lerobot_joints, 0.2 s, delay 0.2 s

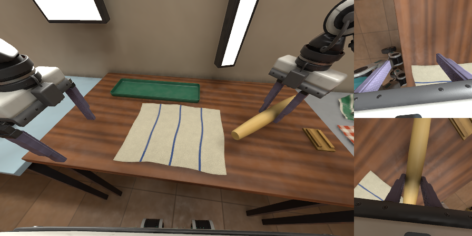R joints 92 59 -73 103 -85 108 -76, 442 -309 117, 0 0 -100, -86 -52 0, 42. L joints 92 68 -68 126 105 -109 -34, 339 289 128, 0 0 -100, 100 -6 0, 128. Torso joints 298. Base. Head 1 48. Camera 149 1 415, 67 1 -74, 2 -100 0
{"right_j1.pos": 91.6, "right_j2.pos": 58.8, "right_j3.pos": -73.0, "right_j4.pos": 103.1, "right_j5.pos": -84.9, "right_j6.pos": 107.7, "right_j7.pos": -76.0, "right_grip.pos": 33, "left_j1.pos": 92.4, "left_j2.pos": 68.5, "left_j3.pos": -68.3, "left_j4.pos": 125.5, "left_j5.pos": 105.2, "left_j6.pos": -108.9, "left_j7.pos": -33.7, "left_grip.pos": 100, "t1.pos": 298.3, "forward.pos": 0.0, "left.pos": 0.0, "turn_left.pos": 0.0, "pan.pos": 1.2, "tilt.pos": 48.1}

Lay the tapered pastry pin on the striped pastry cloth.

{"right_j1.pos": 91.7, "right_j2.pos": 58.4, "right_j3.pos": -72.9, "right_j4.pos": 102.8, "right_j5.pos": -84.9, "right_j6.pos": 107.9, "right_j7.pos": -76.3, "right_grip.pos": 25, "left_j1.pos": 92.3, "left_j2.pos": 68.9, "left_j3.pos": -68.2, "left_j4.pos": 125.8, "left_j5.pos": 105.2, "left_j6.pos": -108.8, "left_j7.pos": -33.9, "left_grip.pos": 100, "t1.pos": 298.4, "forward.pos": 0.0, "left.pos": 0.0, "turn_left.pos": -2.2, "pan.pos": 1.2, "tilt.pos": 48.1}
